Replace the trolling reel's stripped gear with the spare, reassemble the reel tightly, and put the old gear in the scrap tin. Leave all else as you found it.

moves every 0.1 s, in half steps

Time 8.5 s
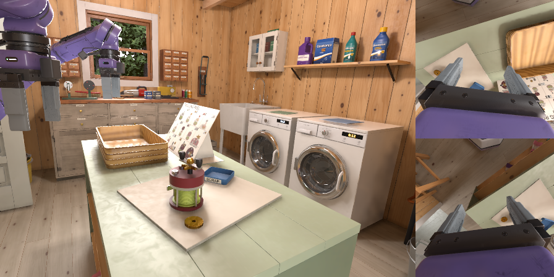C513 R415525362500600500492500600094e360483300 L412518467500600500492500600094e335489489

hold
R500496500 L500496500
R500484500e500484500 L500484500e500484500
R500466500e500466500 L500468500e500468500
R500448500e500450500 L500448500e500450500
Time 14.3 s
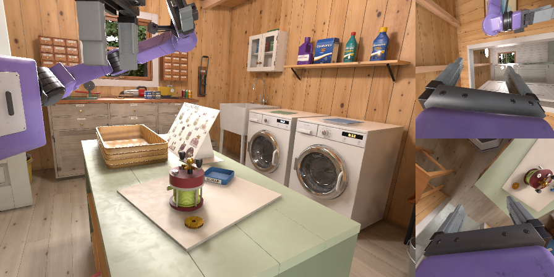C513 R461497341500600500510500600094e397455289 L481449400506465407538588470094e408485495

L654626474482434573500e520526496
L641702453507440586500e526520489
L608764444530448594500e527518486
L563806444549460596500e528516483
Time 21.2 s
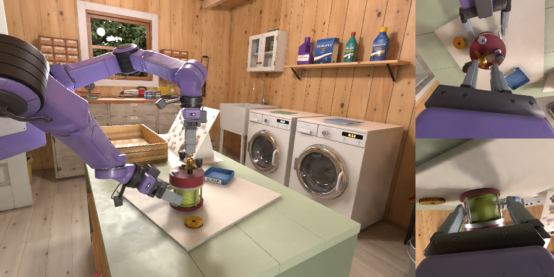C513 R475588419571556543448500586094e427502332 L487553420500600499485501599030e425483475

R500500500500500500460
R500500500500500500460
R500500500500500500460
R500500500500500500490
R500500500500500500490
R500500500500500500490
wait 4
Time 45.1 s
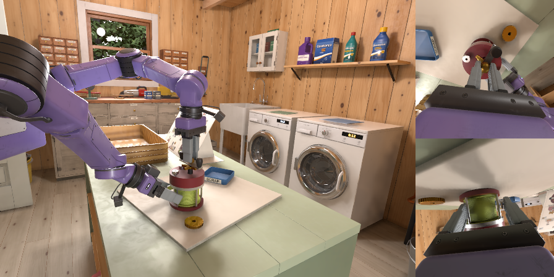C513 R475588419571556543448500585081e427502332 L487560418500600500456500410019e428487475

L500500500500348500500
L500498500500348500500
L500498500500348500500
L500498500500346500500
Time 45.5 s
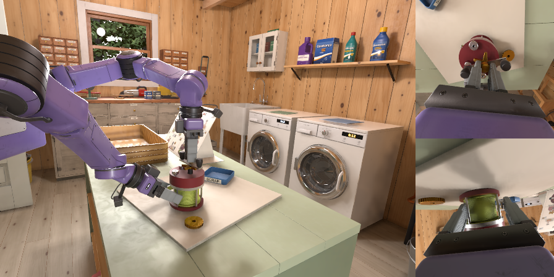C513 R475588419571556543448500585081e427502332 L487560418500600500528500404019e428488475

L500498500500346500500
L500498500500348500500
L500498500500348500500
L500498500500348500500
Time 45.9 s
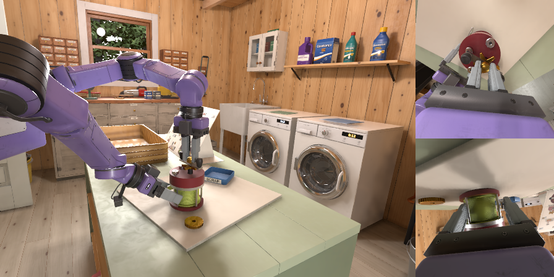C513 R475588419571556543448500585081e427502332 L487560418500600500590500457019e428489475

L500498500500348500500
L500498500500348500500
L500498500500346500500
L500498500500354500500
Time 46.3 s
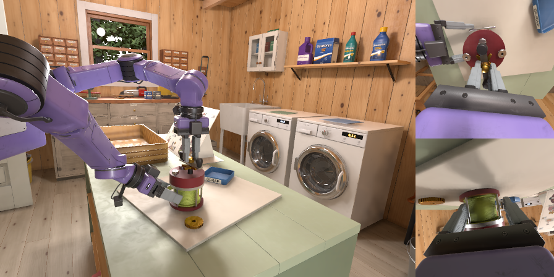C513 R475588419571556543448500585081e427502332 L487560418500600500592500539019e428490476

L500498500500394500500
L500498500500440500510
hold
hold
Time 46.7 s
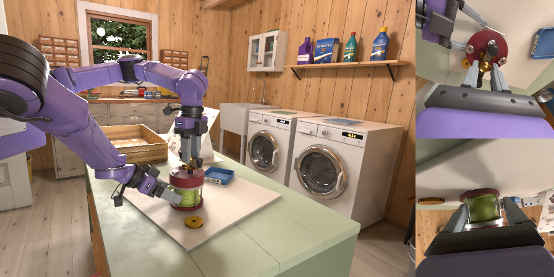C513 R475588419571556543448500585081e427502332 L487559418500600500564500577029e428491476

hold
hold
hold
L499502498500548500500
L499502498500596500500
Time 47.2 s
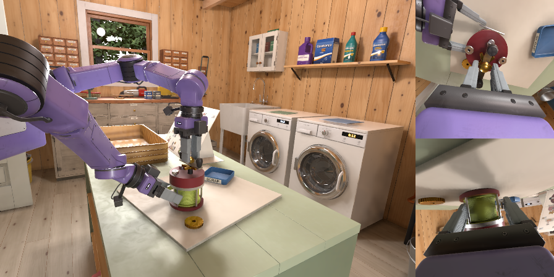C513 R475588419571556543448500585081e427502332 L487559418500600500572500569029e428491476

L499502498500634500500
L499500498500648500500
L500500500500652500500
L500500500500654500500
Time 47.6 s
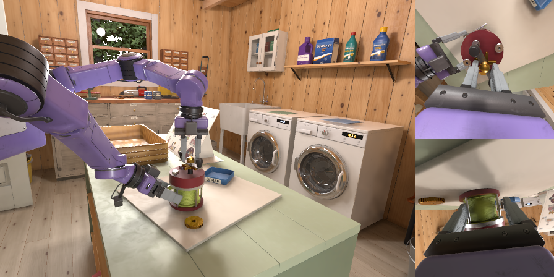C513 R475588419571556543448500585081e427502332 L487560418500600500600500496029e428490475

L500500500500656500500
L500500500500656500500
L500500500500654500500
L500500500500654500500
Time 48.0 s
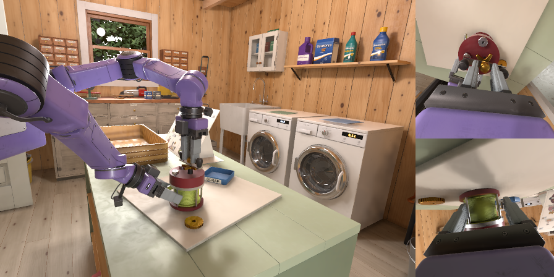C513 R475588419571556543448500585081e427502332 L487560418500600500562500422029e428489475

L500500500500654500500
L500498500498654501500
L500500500500654500500
L500500500500654500500
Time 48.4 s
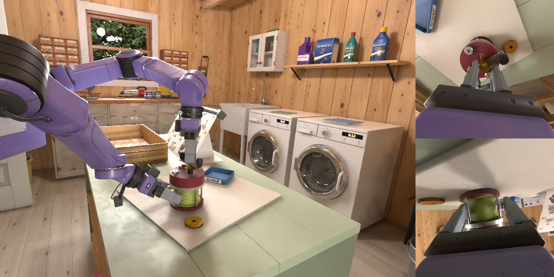C513 R475588419571556543448500585081e427502332 L487560418500600500482500402029e428487475

L500500500500656500500
L500500500500656500500
L500500500498654501500
L500500500500654500500
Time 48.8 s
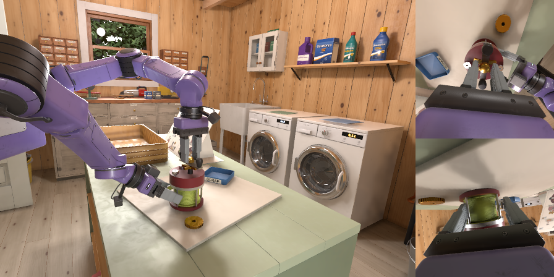C513 R475588419571556543448500585081e427502332 L487560418500600500414500450029e428487474

L500498500500654500500
L500498500500654500500
L499498498500654500500
L499500498500646500500
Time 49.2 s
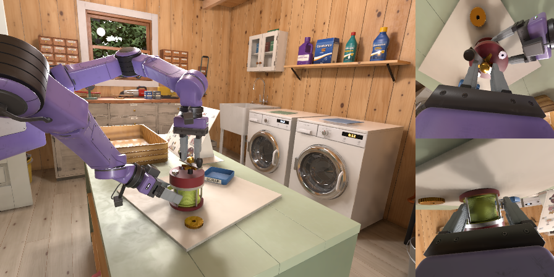C513 R475588419571556543448500585081e427502332 L487560418500600500402500522029e428486474

L500500500500608500500
L500500500500562500470
hold
hold
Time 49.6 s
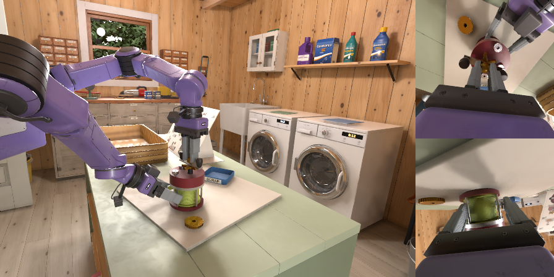C513 R475588419571556543448500585081e427502332 L487560418500600500423500564020e428485474

L500500500
L500500500500492500500
L500500500500454500500
L500500500500410500500
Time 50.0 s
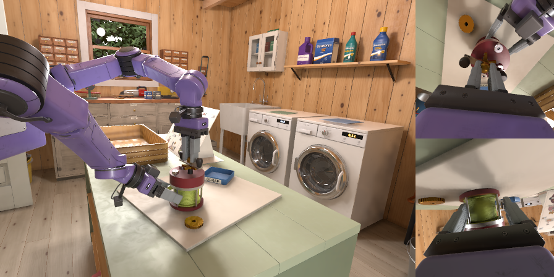C513 R475588419571556543448500585081e427502332 L487560418500600500417500555019e428485474

L500500500500376500500
L500500500500362500500
L500500500500356500500
L500500500500354500500
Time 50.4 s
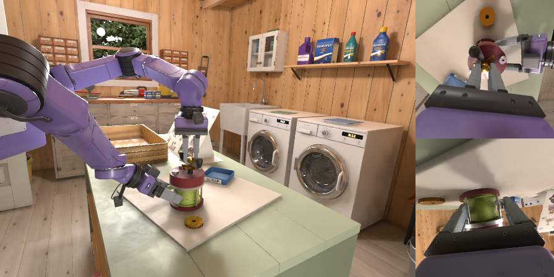C513 R475588419571556543448500585081e427502332 L487560418500600500401500483019e428486474

L498500501500354500500
L498500501500354500500
L498500501500354500500
L498500501500354500500
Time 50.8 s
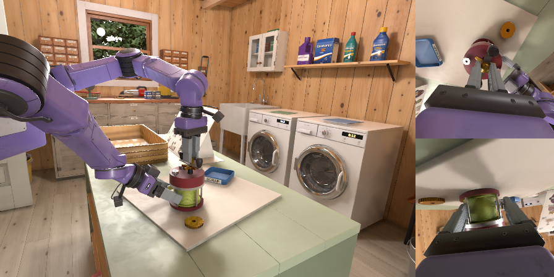C513 R475588419571556543448500585081e427502332 L487560418500600500444500417019e428486474

L497500499500354500500
L497500499500354500500
L497500499498354501500
L497500499498354501500e502514505
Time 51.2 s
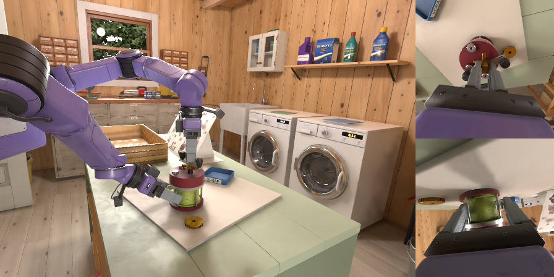C513 R475588419571556543448500585081e427502332 L487560418500600500512500401019e428487475

L497500499498354501500
L497500499500354500500
L497498499500354500500
L499498498500354500500
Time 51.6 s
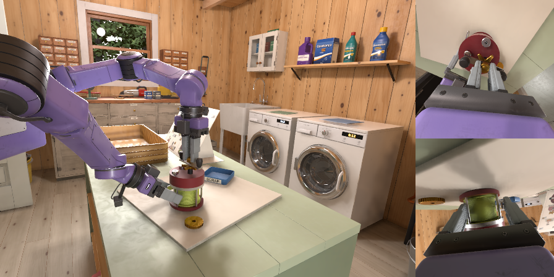C513 R475588419571556543448500585081e427502332 L487559418500600500586500449019e428489476

L499496498498354501500
L499496498498354501500
L499496498498354501500
L499496498500362500500
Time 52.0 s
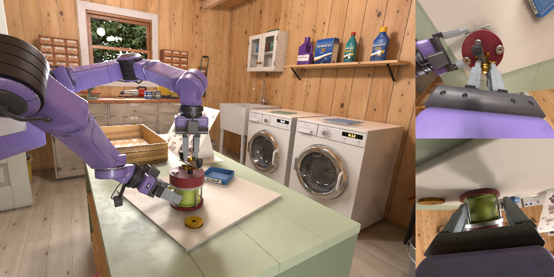C513 R475588419571556543448500585081e427502332 L487559418500600500596500527019e428490476

L499496498500400500500
L499498498500444500500
hold
hold
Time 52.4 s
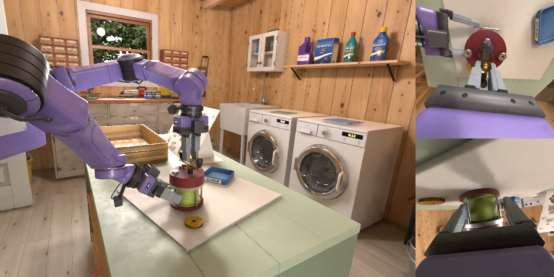C513 R475588419571556543448500585081e427502332 L487559418500600500582500557019e428490476

hold
hold
L499470494
L501444482500504500500
L502436451500512500500
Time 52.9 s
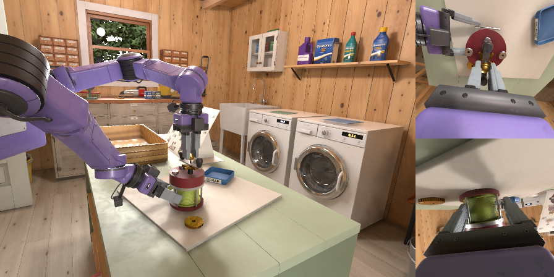C513 R475588419571556543448500585081e427502332 L487557418500600500582500557019e428489476

L504454420500520500500
L506496388500528500500
L508530370500532500500
L507558362500534500500
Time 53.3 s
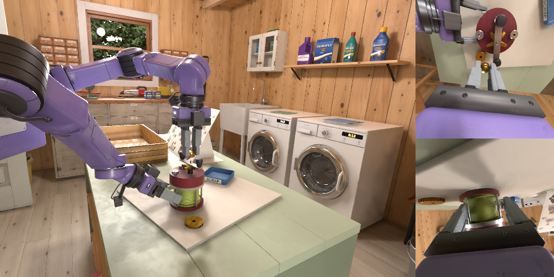C513 R475588419571556543448500585081e427502332 L488552402500600500589500546019e433487464

L507574362500534500500
L506592375499530498500
L506612395497526499500
L504632429497518499500
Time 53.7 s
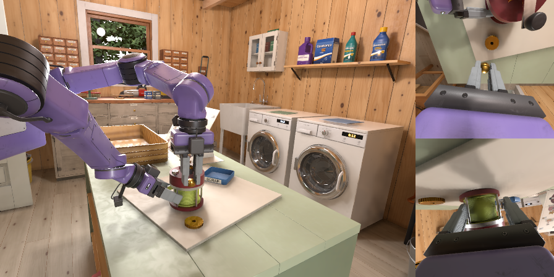C513 R475588419571556543448500585081e427502333 L490565382499600501595500530019e439495447

L503644457497512499500
L500642480
L501628493
L499600498
